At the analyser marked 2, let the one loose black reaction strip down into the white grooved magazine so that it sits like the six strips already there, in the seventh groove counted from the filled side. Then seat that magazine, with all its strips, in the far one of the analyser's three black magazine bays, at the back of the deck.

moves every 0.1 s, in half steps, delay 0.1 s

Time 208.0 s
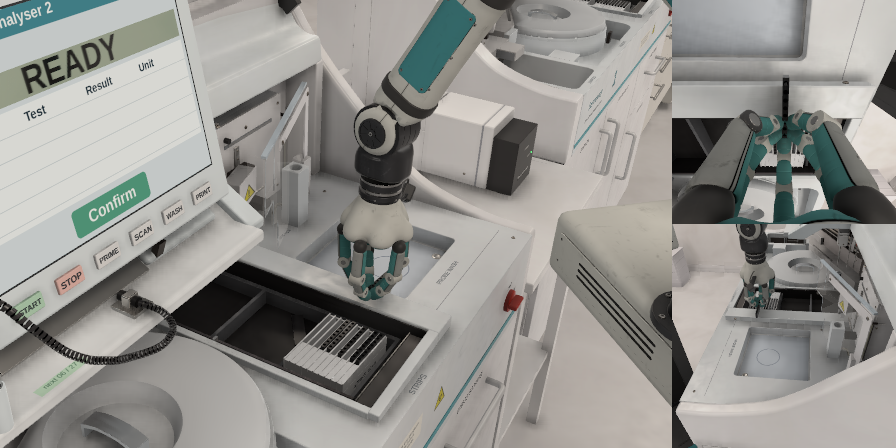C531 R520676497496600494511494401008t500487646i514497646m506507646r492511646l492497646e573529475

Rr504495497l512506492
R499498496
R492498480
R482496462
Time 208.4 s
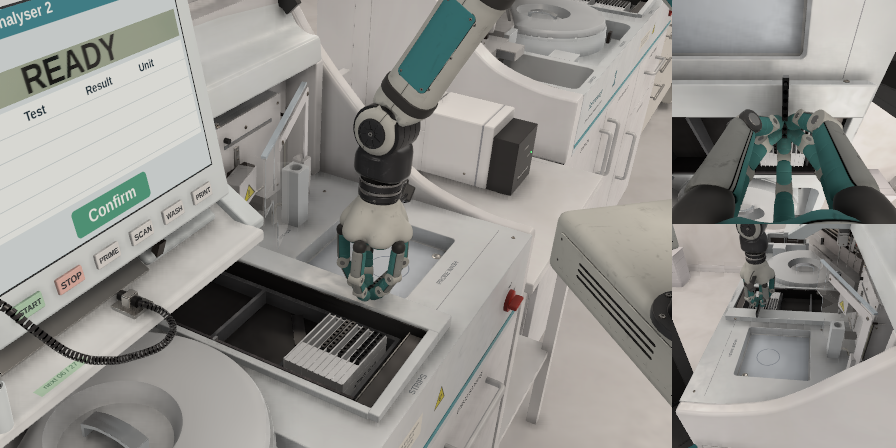C531 R519676496496600493511494401008t500487646i515497646m506508646r492511646l492497646e573529475

R471496445
R462496433499502502500
R461496431497502501500
R467498437497502501500i492496497m490495495r505495497l513506491
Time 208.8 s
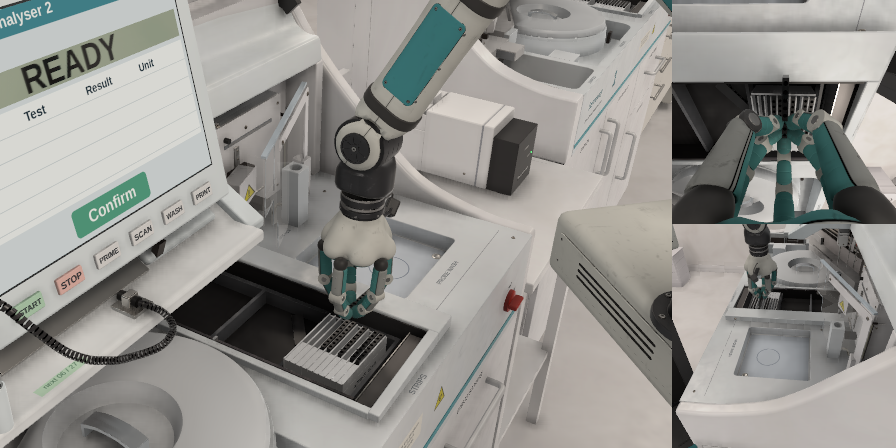C531 R512676484496600493510494401008t500487646i515497646m506508646r492511646l492497646e570529469

R483510460
R493522485
R499516497
Rt500506497i491496496m489495493r505494496
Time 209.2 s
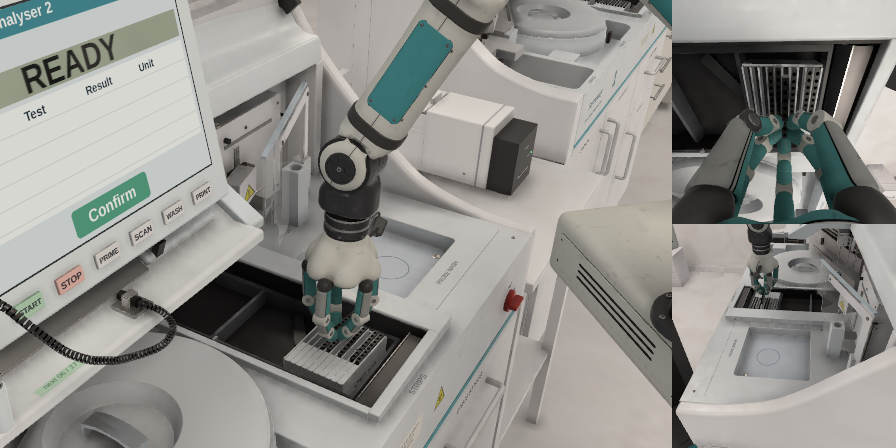C531 R508679476496600492509493401008t500487646i515497646m506508646r492511646l492497646e566532465

hold
hold
R503506497
R503512497
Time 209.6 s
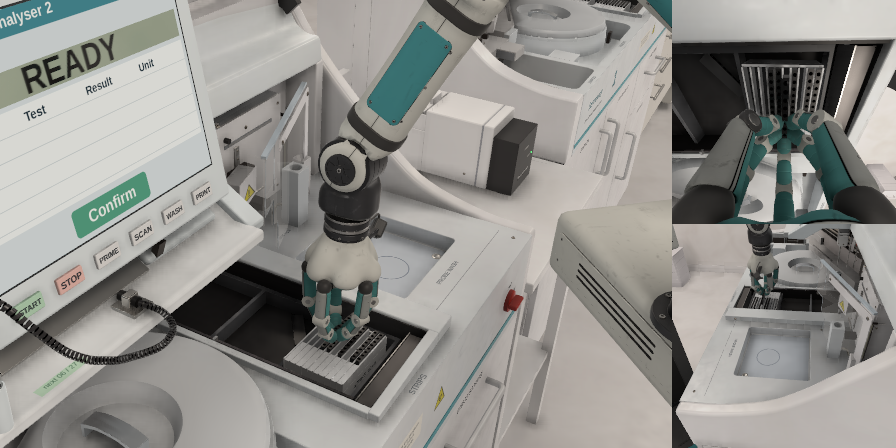C531 R508679476495600492509493401008t500487646i515497646m506508646r492511646l492497646e565532465

R503514499
R502512501502500501500
R504506499
R506502496
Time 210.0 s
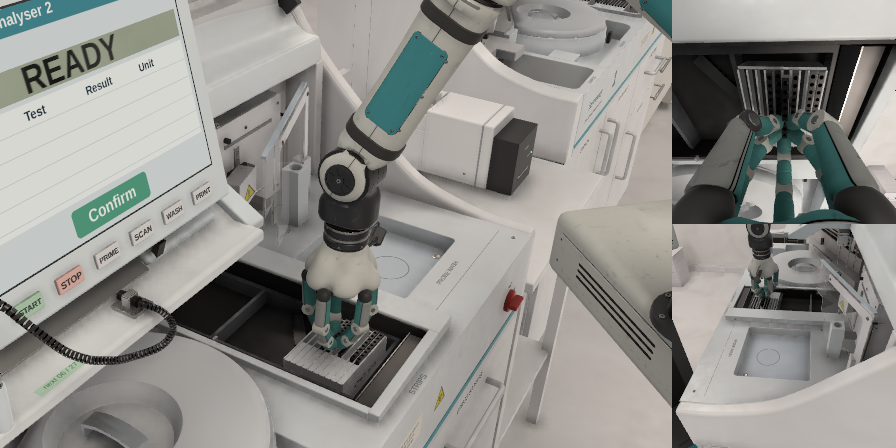C531 R508683476495600493509493401008t500487646i515497646m506508646r492511646l492497646e564534465

R508500496
R508500496
R505500498
R503500499
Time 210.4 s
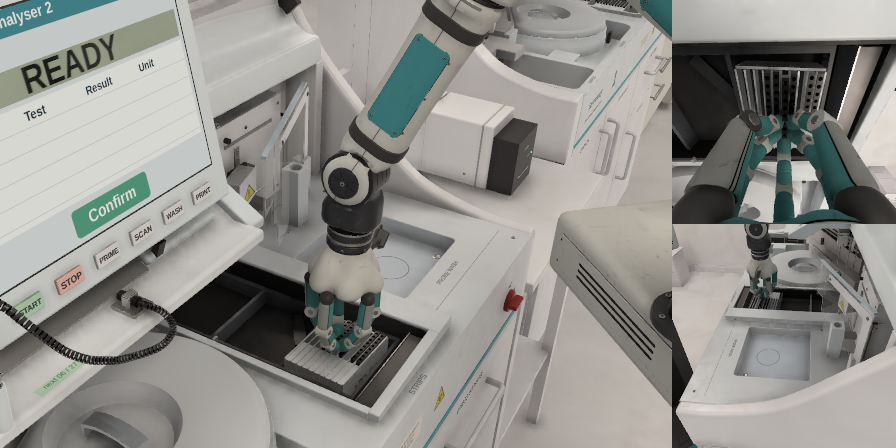C531 R509683476495600493509494401008t500487646i514497646m506508646r492511646l492497646e564534465

R500502500
R499504502
hold
R503500499
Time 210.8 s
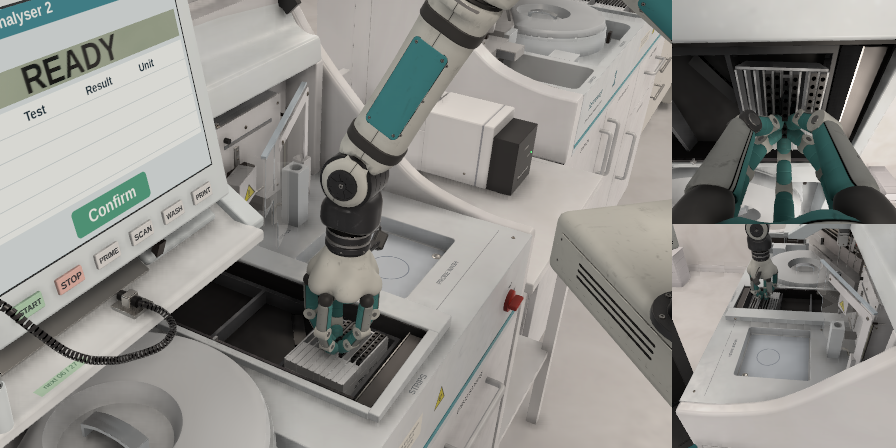C531 R508684476495600493509494401008t500487646i515497646m506508646r492511646l492497646e563535465

hold
hold
R504498501
R505498504t500504498i494499498m493496496r504496497l510505493
Rt500501499i498499499m497499499r501499499l503502498
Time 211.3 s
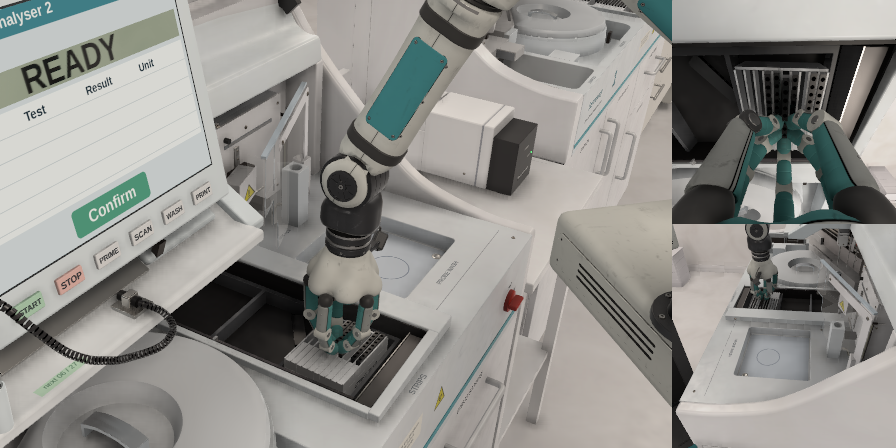C531 R508684476495600493509494401008t500487646i515497646m506508646r492511646l492497646e563535465

Rt500499500i500499500m500501500r500501500l499500500
Ri500499500
Rt500499500i501499500m500501500r500501500l499500500
Rt500499500r499501500
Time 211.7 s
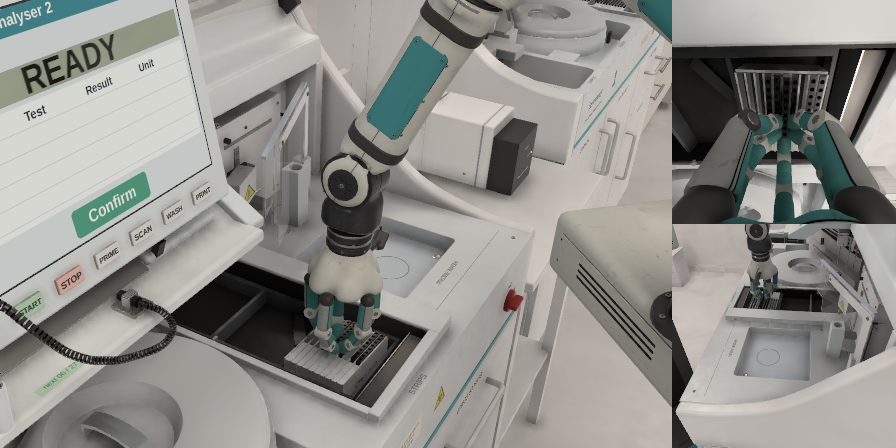C531 R509684477495600493509494401011t500485646i516497646m507509646r492512646l491497647e563535466

Rt500497500i503498500m502502500r498502500l497499500
Rt500494500i505497499m505506499r497503500l493498499
Rt500494500i506496500m504506500r497503500l491497499
Rt500494500i503498500l493498500
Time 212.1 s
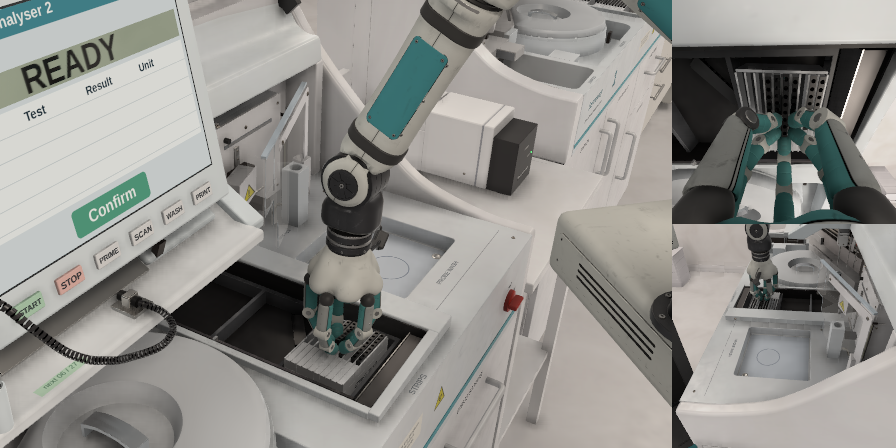C531 R509684477495600493509494401016t500482646i518495646m509511646r490514646l488496646e563535466

Rt500496501i500499501
hold
hold
Rt500499501i499500500
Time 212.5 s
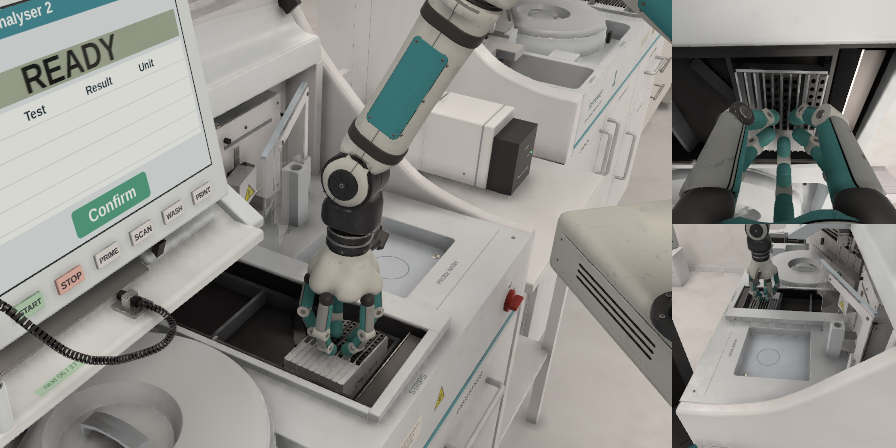C531 R509684477495600493509494401025t500477646i521493646m511515646r488516646l482494646e563535466

hold
Rt500500501
Ri499500500
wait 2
R500486500500502500500t500495500i504499500m503505500r497504500l495499500
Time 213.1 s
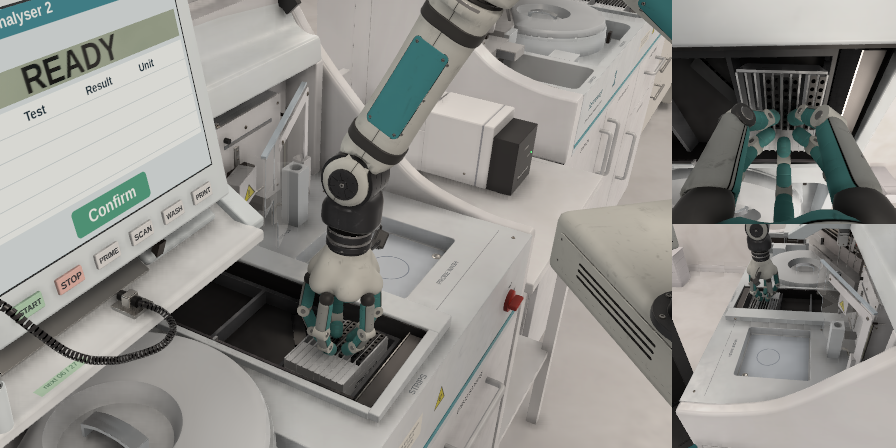C531 R509684477495600493509494401024t500478647i520493646m511515646r488516646l482494646e563535466

R497476503500508500500t500490500i507498500m505508500r495507500l492497500
R487478508501524498500i509498500m506508500r494508500l491497500
R478486515501542496500t500496500
R467490520501558496500
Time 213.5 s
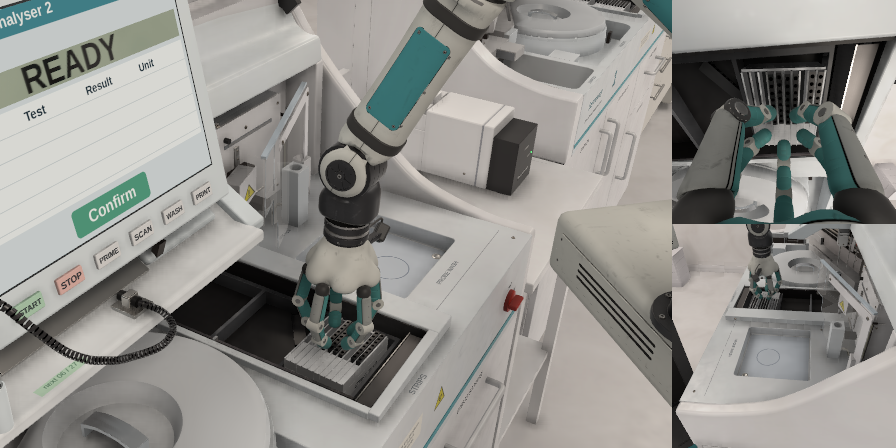C531 R507681478495600494500494400039t500470647i525492646m515521646r484521646l475492646e564533465

R459488526504570495500t500501500
R458488528504574495500
R459490526502572494500
R465490521501562496500
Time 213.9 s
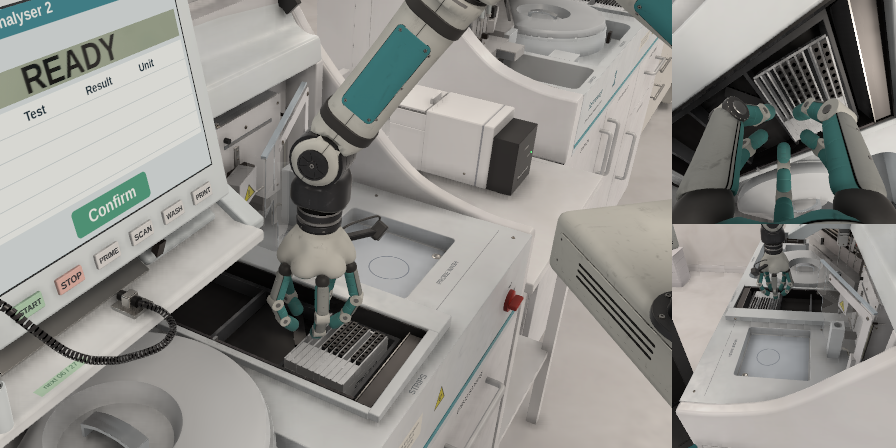C531 R498679483497600498452497413044t500470647i529491646m518524646r482524646l472491646e562536466

R474492518503548497500
R483494513503534499500
R489496507503522499500
R496496501500512500500
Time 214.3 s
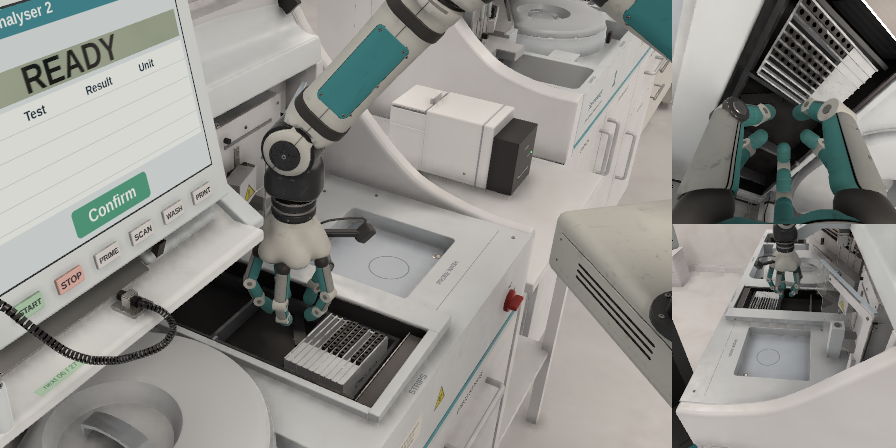C531 R492677488500600500422500437044t500470647i529491646m518524646r482524646l472491646e559540467

R501496498
hold
hold
R502506507500504500500t500502499i499500500m499499500r501499500l501500500
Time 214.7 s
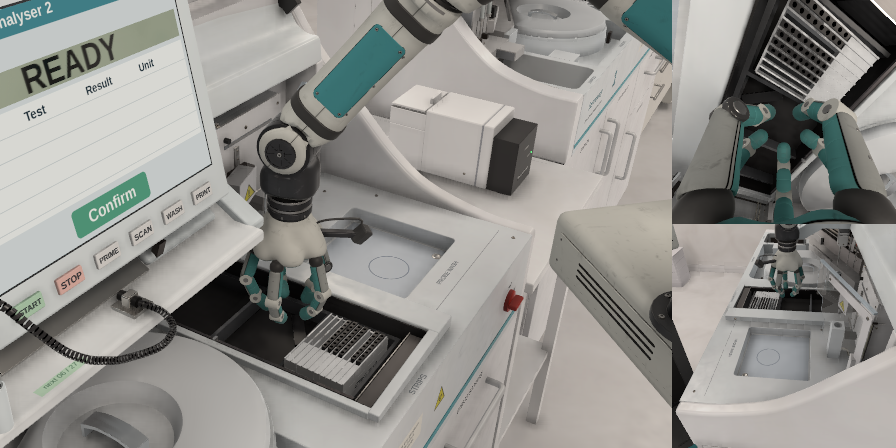C531 R491677488500600500419500442044t500470647i529491646m518524646r482524646l472491646e559541467

R500514513500508500500t500506499i496501500m497497500r503497500l504502500
R501516515500508500500t500509500i492502500m495494500r505494500l508503500
R501516515502508501500t500511500i490503500m494492500r506492500l510503500
R500516517502510501500t500510500i489503500m493491500r507491500l511503500
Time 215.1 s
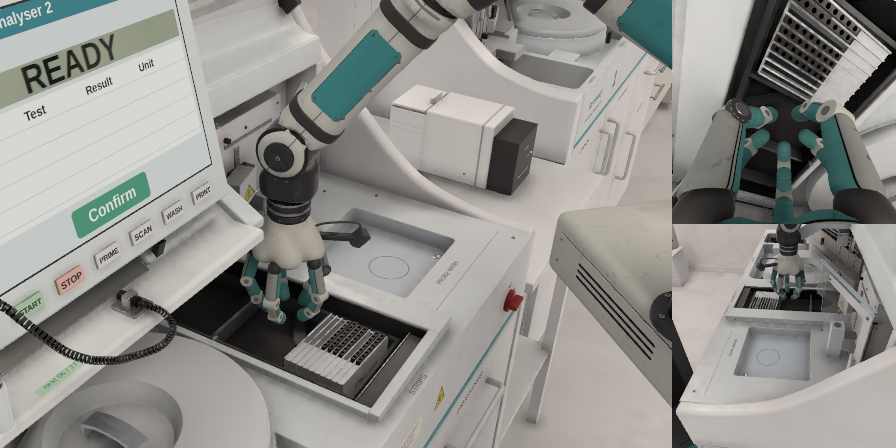C531 R491680491500600500416500445036t500475646i526492646m515522646r484522646l475492647e558543469

R500516517500510500500t500502499i497501499m498497499r502498499l503501499
R501516515500510500500t500505497i492502496m496493496r505494496l508503496
R501516515500510500500t500502500i498501500m499498500r501498500l502501500
R502518511500508500500i498501501m499498501l502501501
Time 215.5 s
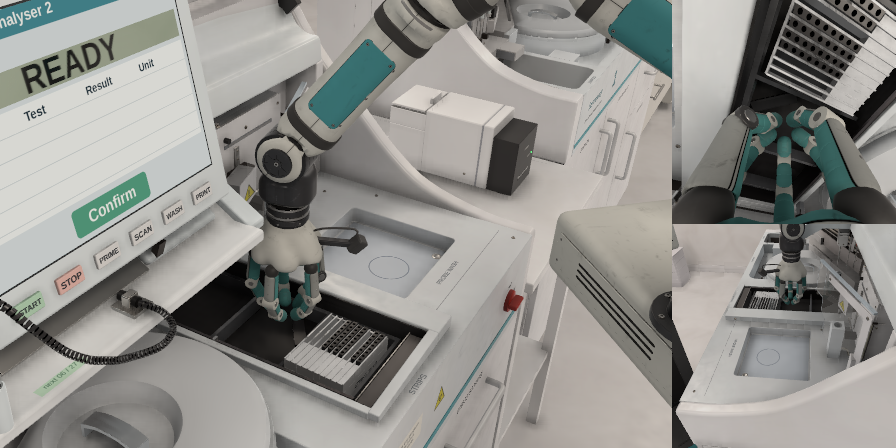C531 R490684495500600500412500452019t500483645i517495645m510514645r490515645l484495645e556547471

R503518510i499500502r500499502
R504520506502502501500i498500499m499499499r501499499l502501499
R507520505t500505498i493502496m495494496r505494496l508502496
R506518502t500499500i499500500m500501500r500499500l501500500
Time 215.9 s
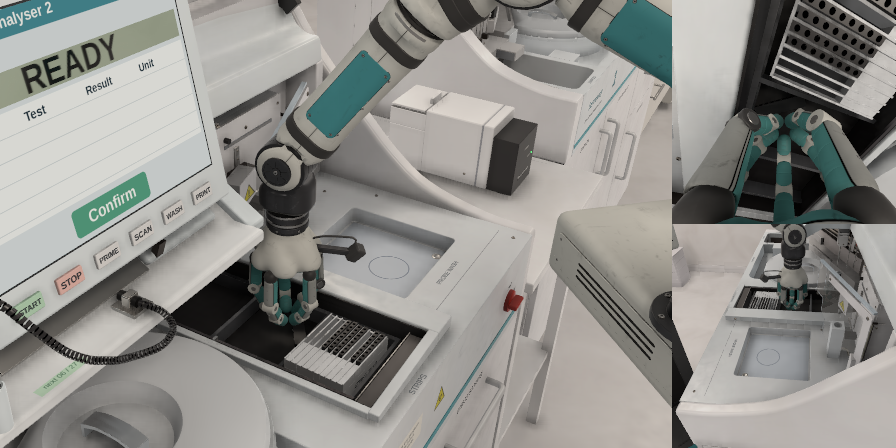C531 R490689497500600500410501456015t500485646i514495646m509512646r491513646l486496646e555550473

R506516500t500502499i496501499m498497499r502497499l504501499
R504514499i498501499m499499499l501500499
R504510499t500505498i494502497m496495497r504494497l506502497
R503504499t500508496i490504494m494491494r506491494l510503494
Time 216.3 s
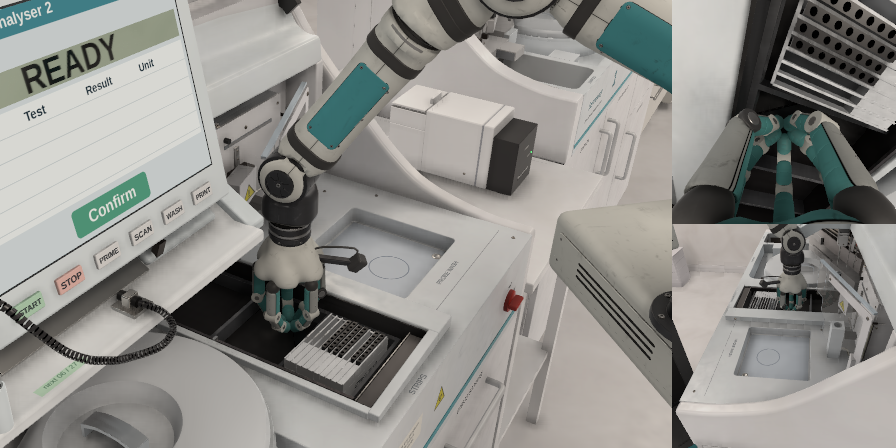C531 R491693498500600501410501456009t500487645i511496645m507510645r493510645l489496645e554553474

Rt500501499i498501499m499499499r501499499l501501499
Rt500497501i503499502m502503502r498502502l497499502
Rt500497502i504499503m502503503r498503503l495499503
Ri503499502r499502502l497499502
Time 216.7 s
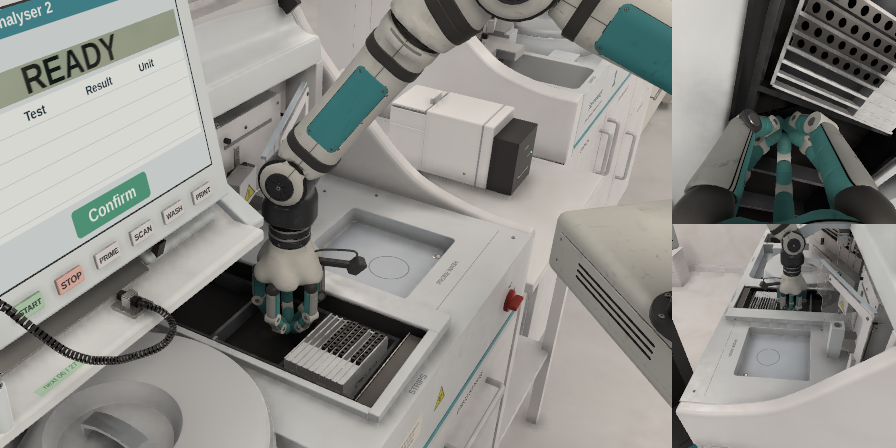C531 R491694498500600501410500456009t500487645i511496645m507510644r493510645l489496645e553553474

R495498496
R488498492
R484500490
R484500490i501500500
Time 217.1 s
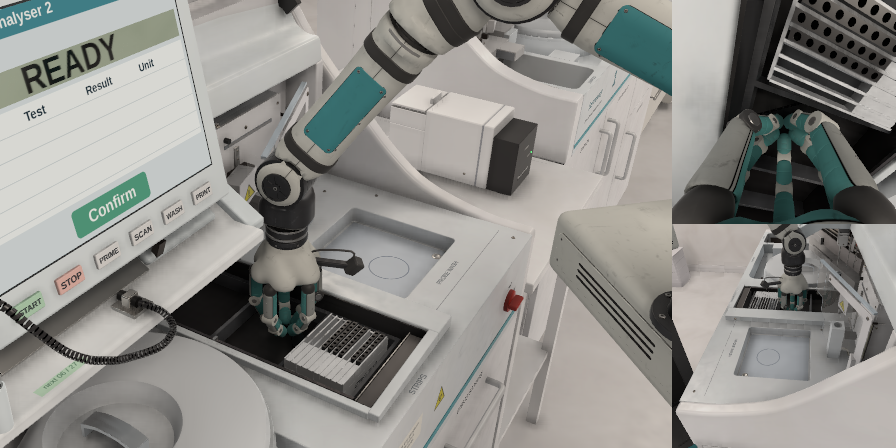C531 R489694497500600501410501456013t500485647i513495646m508512647r492512647l487496647e553554473

R484500490
R484500490
R484500490
R484500490
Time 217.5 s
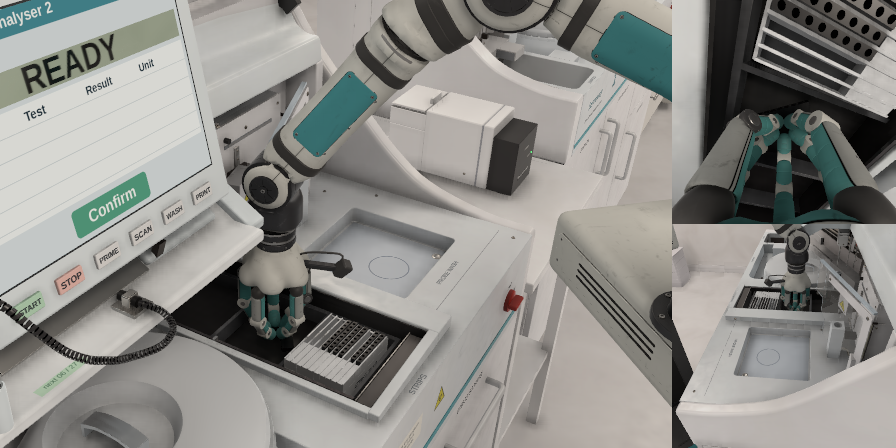C531 R485694495500600501410501456013t500486647i513495646m508512647r492512647l487496647e551556472

R484500490
R486500491
R494500494
hold
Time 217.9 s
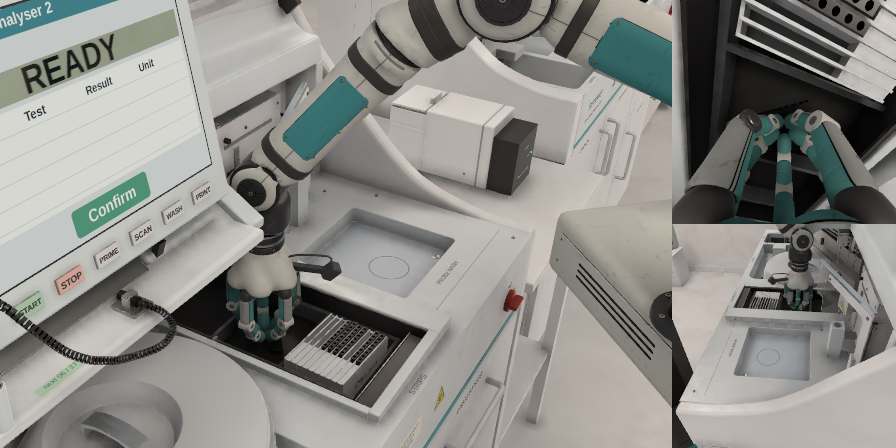C531 R481694493500600501410501456013t500486647i514495646m508512647r492512647l487496647e550558471

hold
R503490499
R501482498t500498501i502500501m501501500r499501500l498499500
R501480498500492500500t500495500i505498500m503504500r497504500l495498500
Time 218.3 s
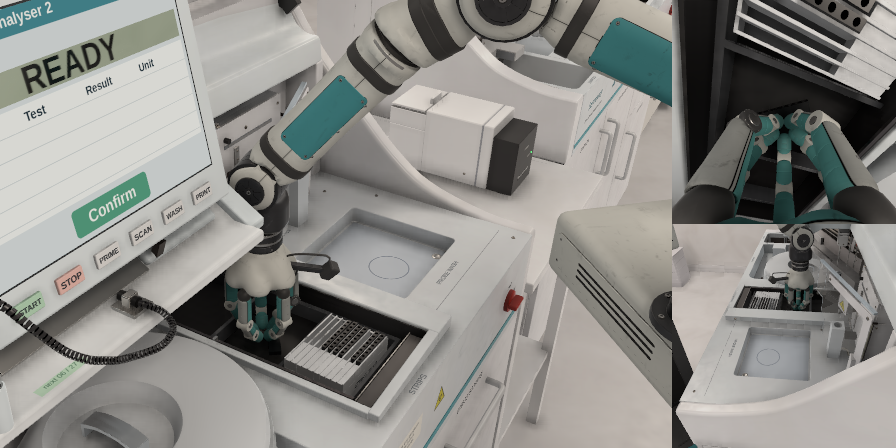C531 R481693493500600501410501456013t500485647i514495646m508512647r492512647l487496647e550558471

R503484499500482500500t500492500i508497500m505507500r495507500l492497500
R503486499500480500500t500490500i510497500m507509500r493509500l490497500
R501490498500482500500t500489500i511497500m507510500r493510500l488497500
R501490498500486500500t500489500i512496500m507510500r493510500l488497500
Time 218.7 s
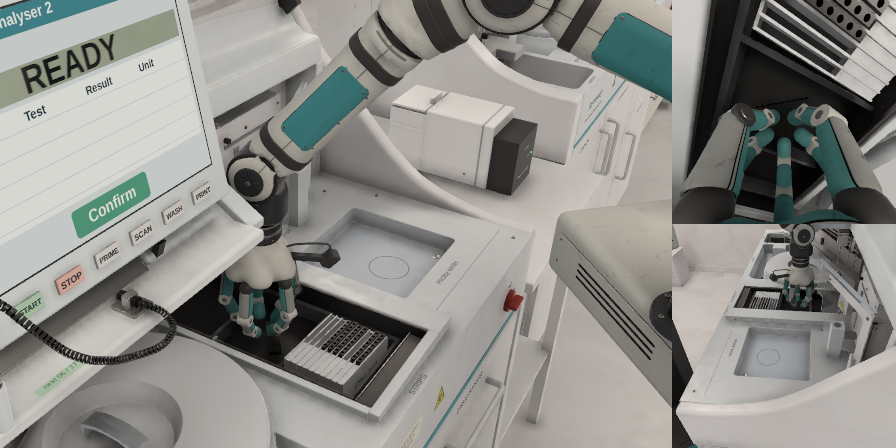C531 R481690493500600501416501445031t500476647i522493646m513519646r487519647l478493646e551556471

R501490498500490500500r495507500
R501490498500490500500
R501488498499490502500
R500488500499492502500
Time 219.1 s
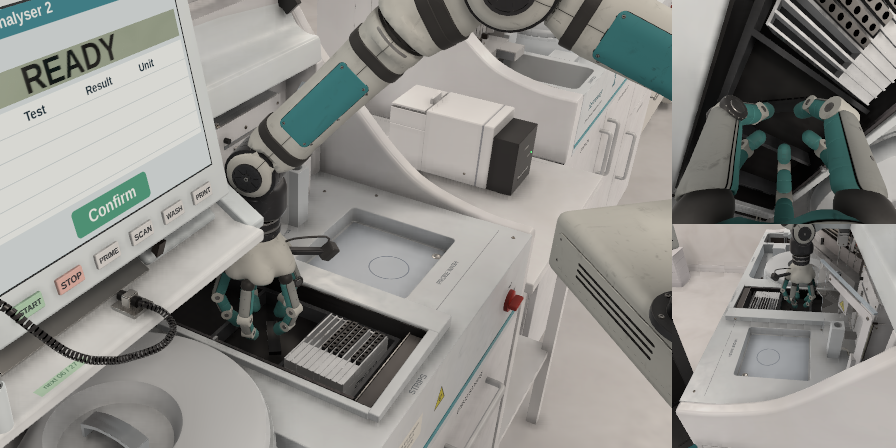C531 R480688493500600501422501438050t500467647i532490646m519527646r481527647l469490646e551555470

R500490500500492500500
R501490498500490500500
R501490496500490500500
R501492498
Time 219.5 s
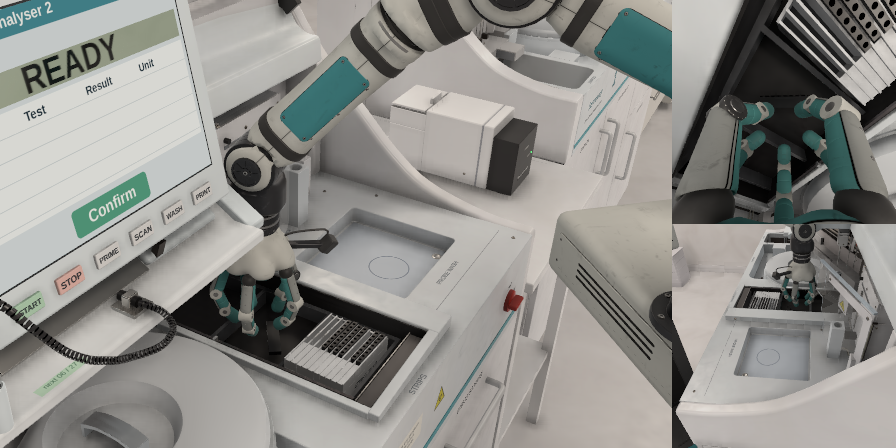C531 R480686493500600500426500432050t500467647i532489646m519527646r481527647l468490646e552554470

hold
R503498499
hold
R505500498
R509510499
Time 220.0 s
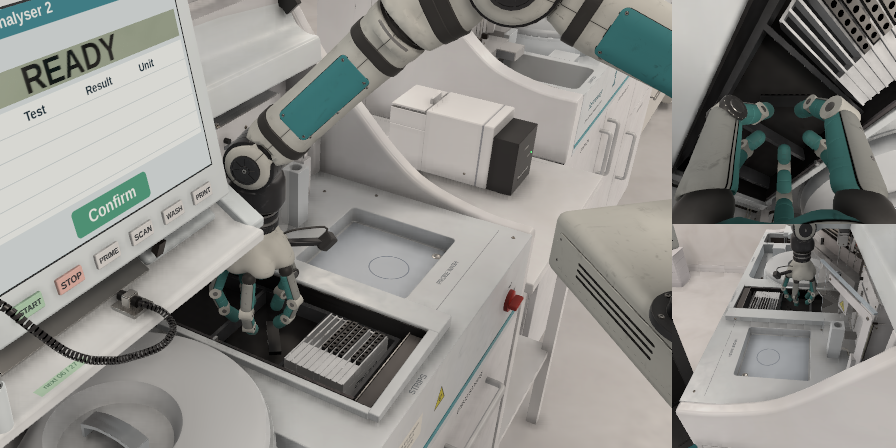C531 R480686493500600500427500431050t500467647i532489646m519527646r481527647l468490646e552554470

R513522498
R517528500
R515524499
R511518500
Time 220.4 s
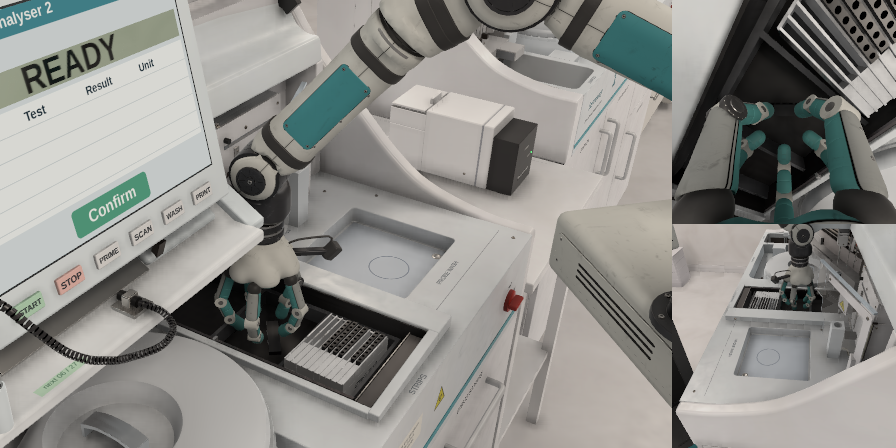C531 R482690493500600500427500431050t500467647i532489646m519527646r481527647l468490646e551555471

R507514498
R503512499
R503510499
R503504499
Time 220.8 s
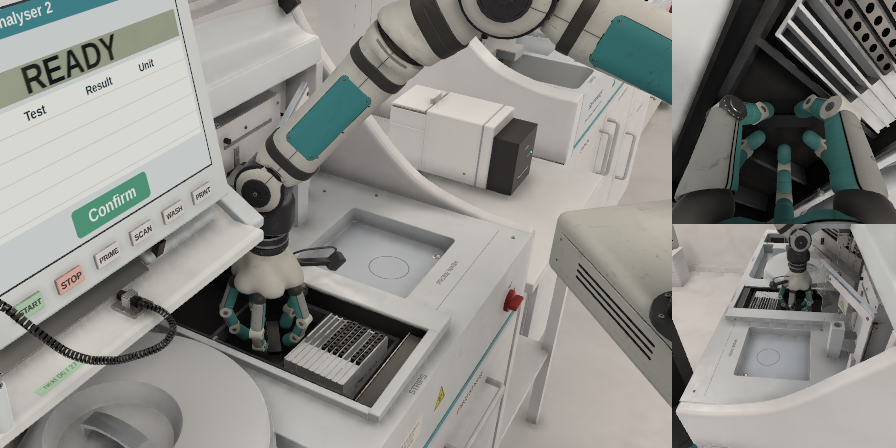C531 R483694493500600500427500431050t500467647i532489646m519527646r481527647l468490646e550558471

hold
hold
Rt500504500i497501500m498497500r502497500l503501500
Rt500506500i496502500m497496500r503496500l504501500
Rl504501500
